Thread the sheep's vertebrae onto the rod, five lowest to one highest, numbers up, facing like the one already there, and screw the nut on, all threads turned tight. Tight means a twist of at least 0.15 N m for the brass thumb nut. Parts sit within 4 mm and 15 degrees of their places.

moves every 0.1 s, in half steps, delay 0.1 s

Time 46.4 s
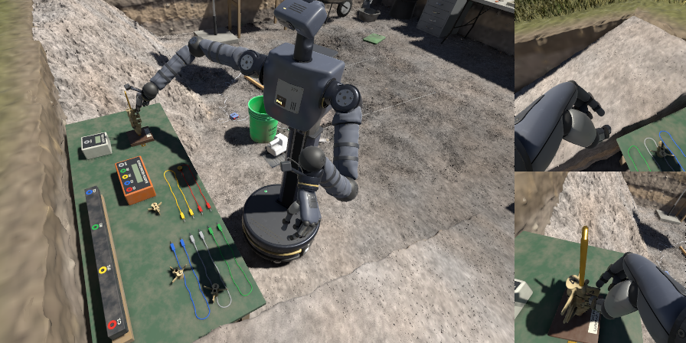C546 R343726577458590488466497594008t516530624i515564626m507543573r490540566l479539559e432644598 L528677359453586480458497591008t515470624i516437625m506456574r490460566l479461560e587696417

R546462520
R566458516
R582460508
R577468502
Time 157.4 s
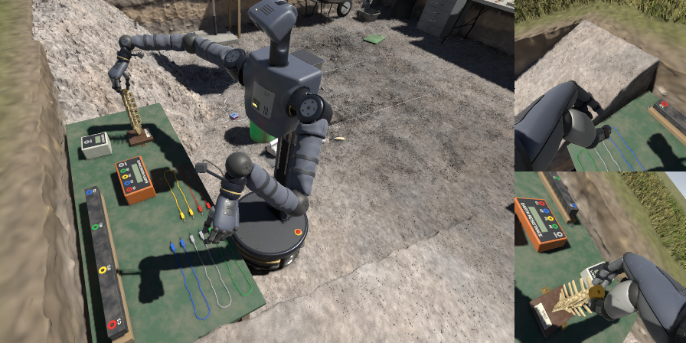C546 R336694572500600500450500413022t515528625i524564626m507565626r490541566l479539559e423646604 L470677355450586491478497598008t515470624i516437625m506456574r490460566l479461560e540696399

Rt503533486i498484494m499484492l501500497
Rr500500497
R498500501500516500500i497484494m499483493r500500497l501501498
R498500501502548499500l500500498
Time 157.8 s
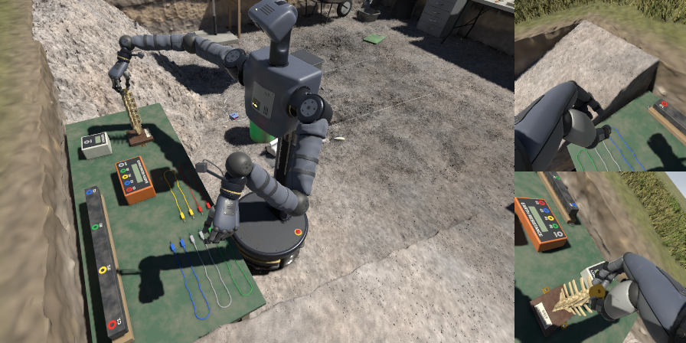C546 R336695573500600500447500415018t516530624i524562625m506564625r490540562l479539556e424645605 L470677355450586491478497598008t515470624i516437625m506456574r490460566l479461560e540696399

R500500500502574499500r500500497l500500498
R499500503501582502500
R499500503498580501500r500501497l500501498e528480524
R499500503500578500500
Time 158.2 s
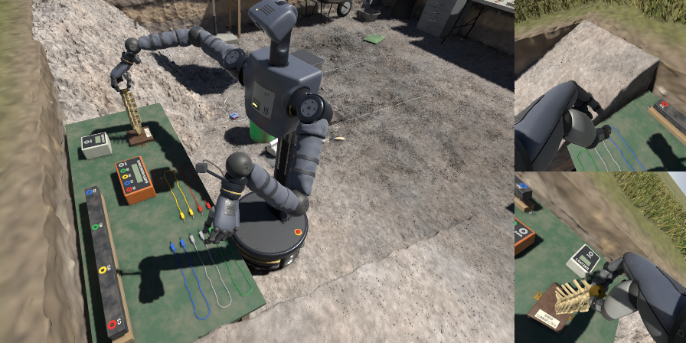C546 R336695572500600500410501457017t516531624i524562625m505564625r490541559l479540553e431640612 L470677354450586491478497598008t515470624i516437625m506456574r490460566l479461560e540696399

R501500502500578500500
R501500502500580500500t502531487r500501498l500501498
R501500502500586500500
R502500504500598500500
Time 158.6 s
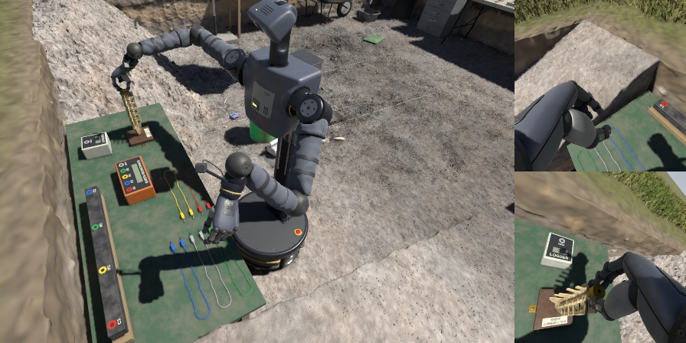C546 R335695572500600500401500514017t516531624i524562625m505564625r490542556l478541551e429641610 L470677354450586491478497598008t515470624i516437625m506456574r490460566l479461560e540696399

R502500504500608500500r499501499l500501500
R502500504502610499500
R502500504501612497500e437544422
R502500504499612498500
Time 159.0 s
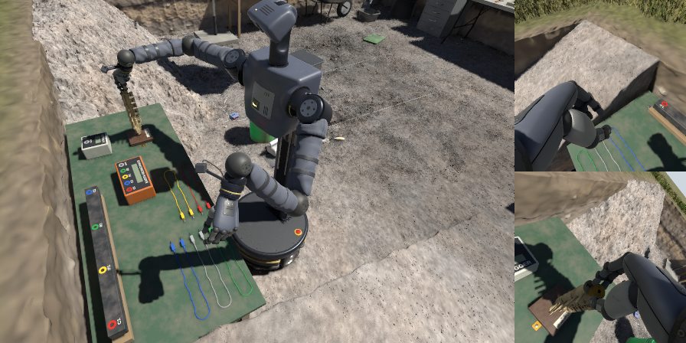C546 R335695572500600499442500581017t516531624i524562625m505564625r490543556l478542551e417650598 L470677354450586491478497598008t515470624i516437625m506456574r490460566l479461560e540696399

R504498503502598499500
R505500502502556499500
hold
R508498503499502498500
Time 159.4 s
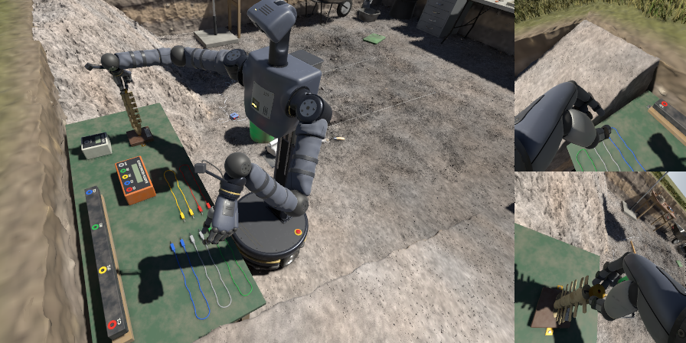C546 R335695572500600500483500599018t516531624i524562625m505564625r489543556l478542551e410654586 L470677354450586491478497598008t515470624i516437625m506456574r490460566l479461560e540696399

hold
Rt500531487i497483494
Rt499521493i498489497m501490496
Rt500505499i500497499m500497499
Rt500499500i500501500m500501500
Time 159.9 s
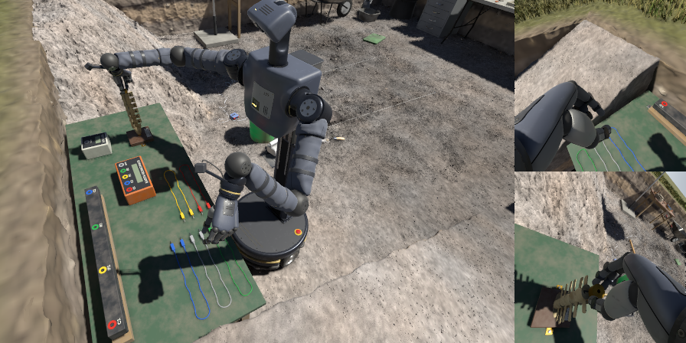C546 R335695572500600500484500599018t517530624i524563626m506564625r489543556l478542551e410654586 L470677354450586491478497598008t515470624i516437625m506456574r490460566l479461560e540696399

Rt500498500i500502500m499502500
Rt499498500i499503500m500504500
Rt499497500i499503500m500504500
hold
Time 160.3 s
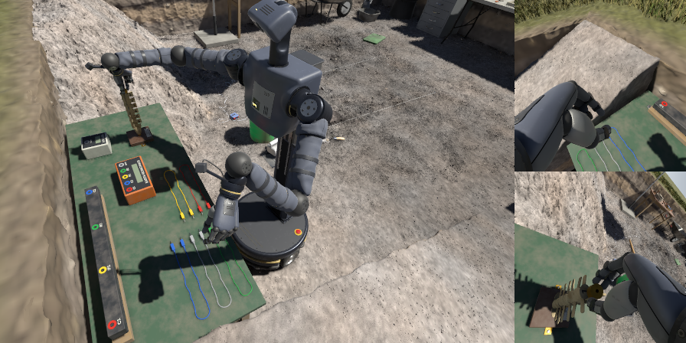C546 R336695573500600500484500599025t518526624i524566626m505567625r489543556l478542551e410654586 L470677355450586491478497598008t515470624i516437625m506456574r490460566l479461560e540696399

hold
R499500498500486500500t499499500i500501500r500500503l501498502
R497500499500446500500t498500500m501500500r500499504l500499503
R501500502498408501500r500498507l501498505
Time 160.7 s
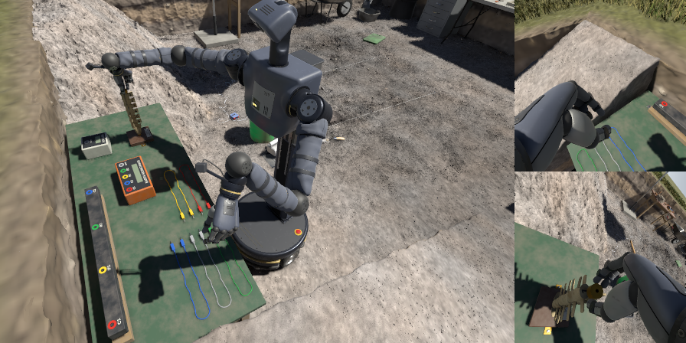C546 R335695572501600500475500597029t517524624i523568626m505568625r490542558l478541552e413653590 L470677354450586491478497598008t515470624i516437625m506456574r490460566l479461560e540696399

R504498503498392501500l500499503
R504496503500388500500r500500503
R502498499500388500500r500500502l500500502
R499500498498392501500r500500502
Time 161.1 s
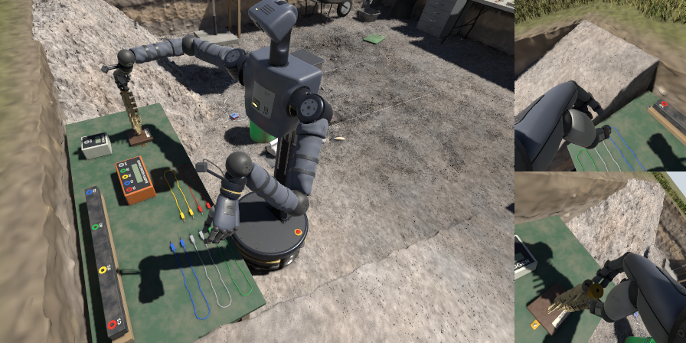C546 R336695573501600501414500551029t515525624i523568626m506568625r490541563l478540556e426644607 L470677355450586491478497598008t515470624i516437625m506456574r490460566l479461560e540696399

R499500498498402501500
R500498500498412501500r500500502l501500502
R499498503498418501500
R498498501498422501500
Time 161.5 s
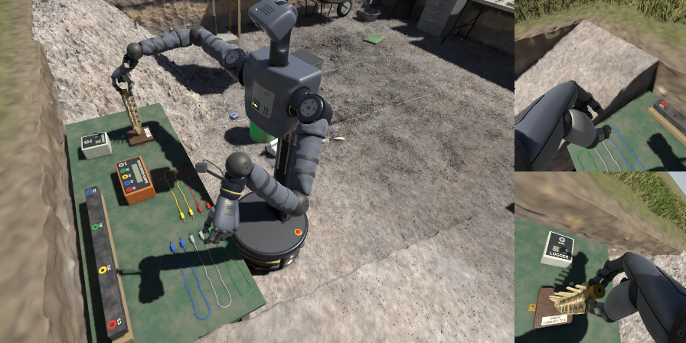C546 R336695572501600501400501491029t515525624i524568626m506568625r490541565l478540558e431639612 L470677355450586491478497598008t515470624i516437625m506456574r490460566l479461560e540696399

R498498501498424501500l500499501
R500500500500422500500
R499500498500418500500
R499498498498420501500
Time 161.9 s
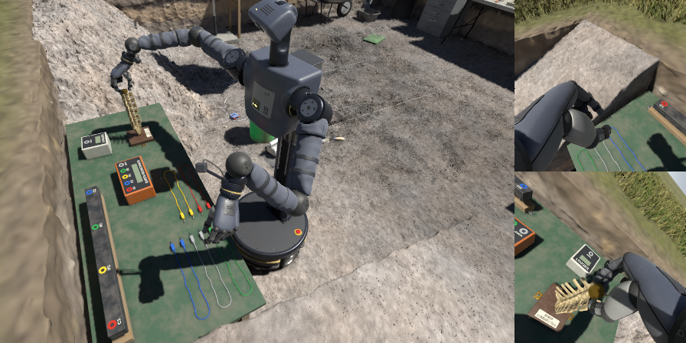C546 R336695573501600501421501438029t515525624i524568626m506568625r490541566l478539560e429641610 L470677355450586491478497598008t515470624i516437625m506456574r490460566l479461560e540696399

R499500498499448503500
hold
hold
Rt500504500i500494500m500496500
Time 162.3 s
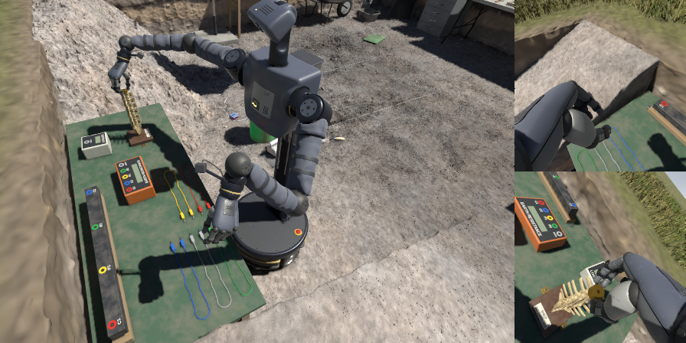C546 R335695572500600500450500413029t515525624i524568626m506568625r490541566l478539560e423646604 L470677355450586491478497598008t515470624i516437625m506456574r490460566l479461560e540696399

Rt500505500m500495500
R500500500t500505500i500493500m500495500
Rt499500500i500498500m500499500
Rt501513496i499493497m500494497r500500498l501501499
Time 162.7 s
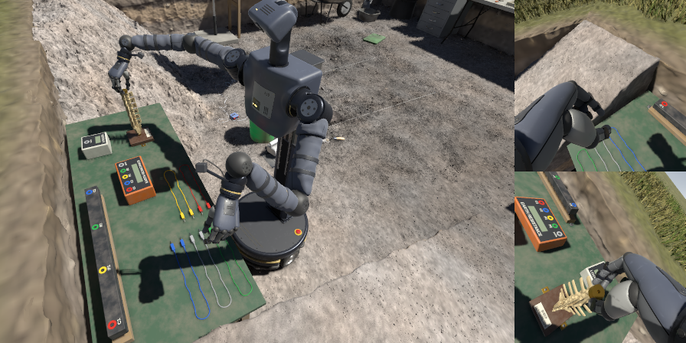C546 R335695572500600500450500413022t515527625i524563626m506565626r490541566l478539560e423646604 L470677355450586491478497598008t515470624i516437625m506456574r490460566l479461560e540696399

Rt502525491i498487495m500489495r500500497l501500497
R501500502500506500500t504533486i497483493m499485493l501500497
R500500500500534500500r500500497l501500497
R500500500500566500500i497482494m500484493r500500497
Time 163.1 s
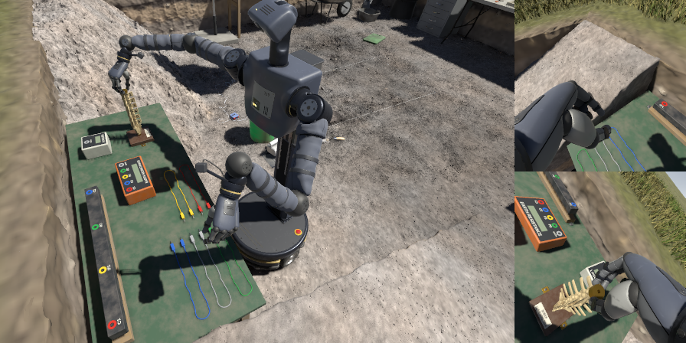C546 R335695573500600500446500416018t516530624i523562625m505563625r490540564l479539557e425644606 L470677355450586491478497598008t515470624i516437625m506456574r490460566l479461560e540696399

R501498502500580500500r500500497l501501498
R501500502500580500500t503531487i498482493r500500497l500500498
R500500500500578500500e517490516
R502500499500578500500r500501497l500500498
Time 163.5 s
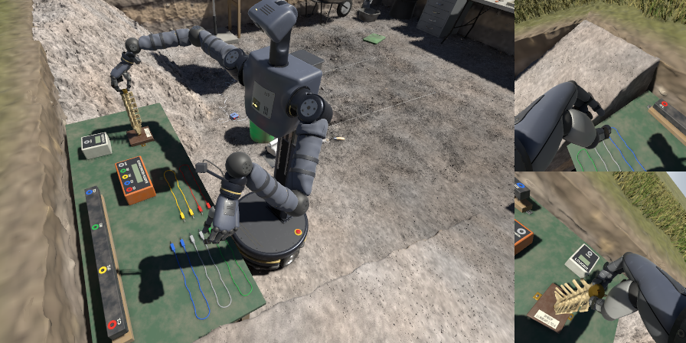C546 R335695573500600501412500452018t516530624i524562626m507564625r490540560l479540555e430639611 L470677355450586491478497598008t515470624i516437625m506456574r490460566l479461560e540696399

R503500501499580498500
R501500502500582500500
R501500502500592500500t505531487r500501498l500501499
R501500502500604500500
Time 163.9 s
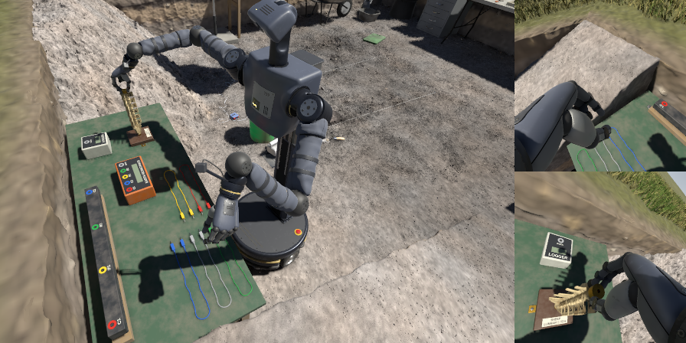C546 R335695572500600500401500516018t514530624i525562625m507564625r490541558l479540553e428642609 L470677355450586491478497598008t515470624i516437625m506456574r490460566l479461560e540696399

R501500502500610500500
R501500502501612497500r500501499l500501499
R503500501501612497500
R503500501500608500500
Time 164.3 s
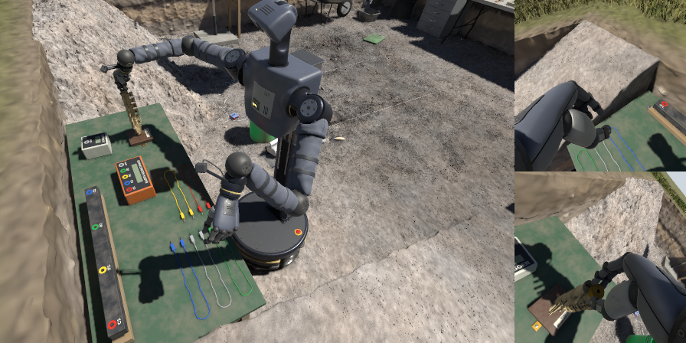C546 R335695572500600499443501582018t515530624i525562625m507564625r490542556l478541551e415652595 L470677354450586491478497598008t515470624i516437625m506456574r490460566l479461560e540696399

R504500500502574499500t505532486
R504498500502530499500
hold
hold
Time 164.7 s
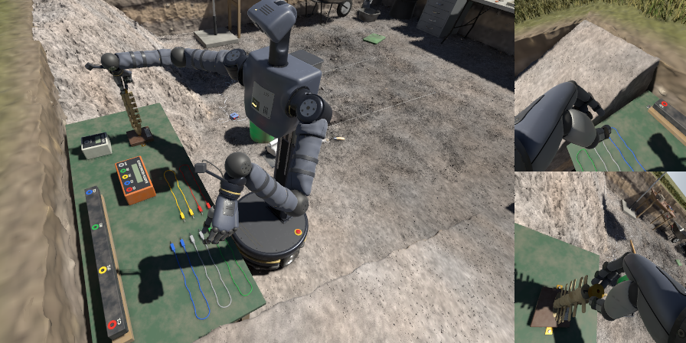C546 R335695572500600500484500599018t516530624i525562625m507564625r490543556l478541551e410655586 L470677355450586491478497598008t515470624i516437625m506456574r490460566l479461560e540696399

Rt504527490i496485495m498486494
Rt501512497i498494498m499494498
Rt499500500i501500500m500501500
Rt499498500i501501500m501502500
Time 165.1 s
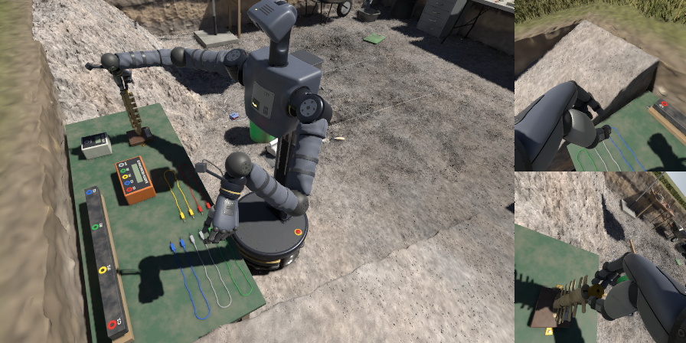C546 R335695572500600500484500599019t517529624i525563626m507564625r490543556l478541551e410655586 L470677355450586491478497598008t515470624i516437625m506456574r490460566l479461560e540696399

R503500501t499497500i500502500m501503500
R503500501t499497500i499503500m501504500
Rt499497500i499505499m500503500r500500503l500499503
Ri499504500m499501500r500499504
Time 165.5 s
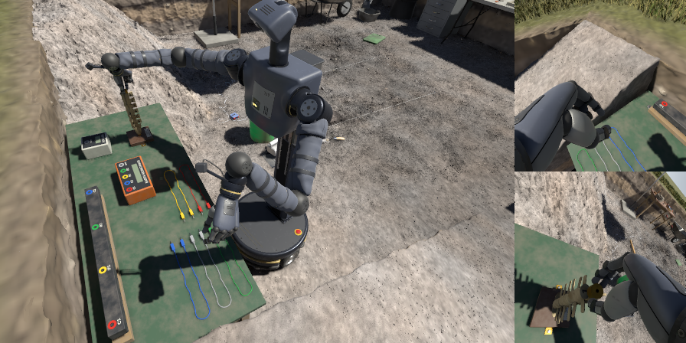C546 R336695573500600500483500599026t516526624i526566626m508567625r490543556l478541551e410655586 L470677355450586491478497598008t515470624i516437625m506456574r490460566l479461560e540696399

R500500500500496500500t499499500i499502500m499500500r500497504l501498506
R498500501500464500500i499500500m499500500r500498505e517486534
R498500501500420500500r500500504l500500503
R504498503499396498500r500501503l500500502
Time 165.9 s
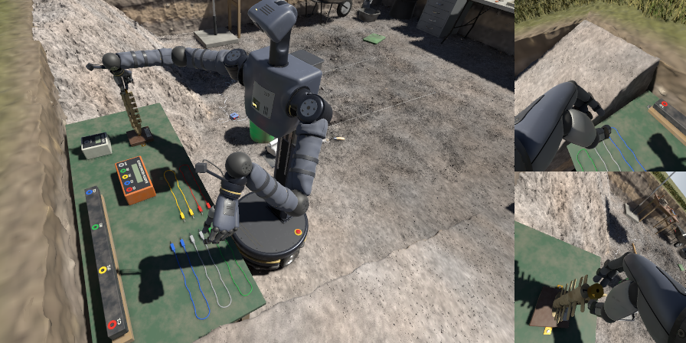C546 R335695572500600500465500594030t515524624i524569625m507569625r490540562l479539557e415653593 L470677354450586491478497598008t515470624i516437625m506456574r490460566l479461560e540696399

R504498503497390499500t500501500r500500502l500500502
R502498499498388501500r500500502
R501498497498390501500
R501498497498398501500
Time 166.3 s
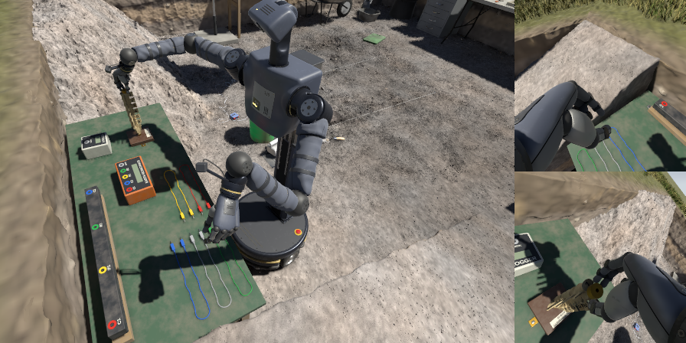C546 R336695573501600501408501540029t515525624i524569625m506569625r490541565l478539559e427642609 L470677355450586491478497598008t515470624i516437625m506456574r490460566l479461560e540696399

R499498498498410501500
R498498501498416501500
R498498501498420501500
R498498501499424503500
